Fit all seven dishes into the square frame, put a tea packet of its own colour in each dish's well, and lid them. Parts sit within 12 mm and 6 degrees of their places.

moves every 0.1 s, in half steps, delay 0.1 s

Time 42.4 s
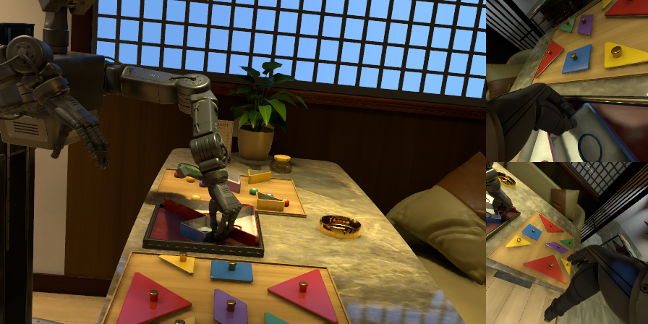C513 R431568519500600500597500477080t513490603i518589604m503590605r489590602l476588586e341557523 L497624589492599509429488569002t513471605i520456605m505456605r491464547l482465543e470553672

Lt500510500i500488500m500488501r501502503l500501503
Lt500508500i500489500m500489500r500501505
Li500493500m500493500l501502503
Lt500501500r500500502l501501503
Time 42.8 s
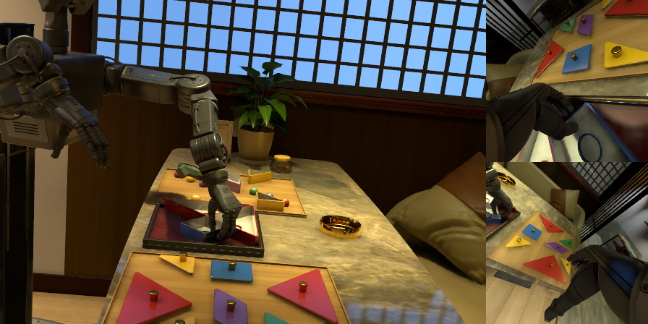C513 R431568519500600500597500477080t513490603i518589604m503590605r489590602l476588586e341557523 L497624589492599509429488569022t513479604i520444605m505444605r491466551l481466546e470553672

Lr500500502l501501502
hold
Lr500500502l500500502
L497496502
L497494502r500500502
L498490501
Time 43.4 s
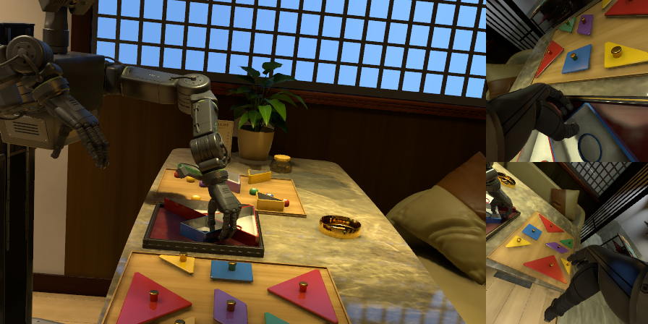C513 R431568519500600500597500477080t513490603i518589604m503590605r489590602l476588586e341557523 L497624589492599509429488569024t513479604i520442605m505443605r492466554l482467550e470553672

L499482503
L500470504
L501450513e504468514
L503436528499500498500e508456528
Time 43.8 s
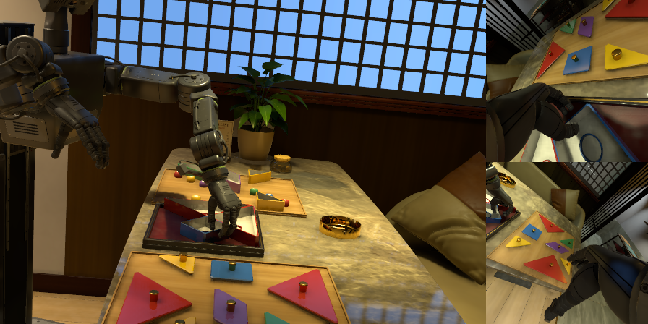C513 R431568519500600500597500477080t513490603i518589604m503590605r489590602l476588586e341557523 L497621589492599509429488569024t513479604i520442605m505443605r492466555l482467550e471550673

L511438564e513452564
L519452601497500499500e516458600
L525470634497500499500
L531486655497500499500
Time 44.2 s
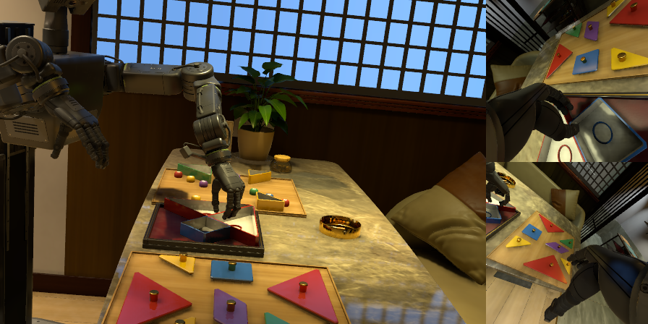C513 R431568519500600500597500477080t513490603i518589604m503590605r489590602l476588586e341557523 L500611600493599508429490569024t513479604i520442605m505443605r492466555l482467550e473543688

L533494665499500498500
L532498668499500498500e484494650
L533500670499500498500e472496646
L531500671497500499500e459498644
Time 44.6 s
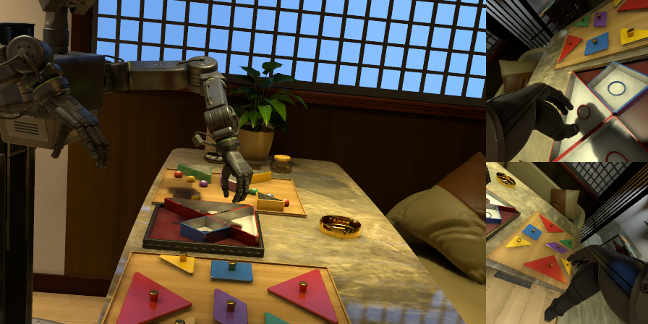C513 R431568519500600500597500477080t513490603i518589604m503590605r489590602l476588586e341557523 L505610627495600506429492570024t513479604i520442605m505443605r492466555l482467550e471541713

L533500670497500499500e452502632
L533500670e443506626
L532502668499498498500e437508616
L532500668498498497500
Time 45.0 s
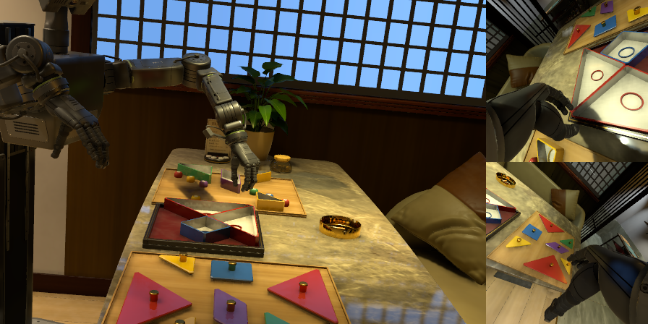C513 R431568519500600500597500477080t513490603i518589604m503590605r489590602l476588586e341557523 L511610655495600504429494570024t513479604i520442605m505443605r492466555l482467550e462542735

L532500668
L532500668499500498500
L532500668499500498500
L534500667499500498500e439518558
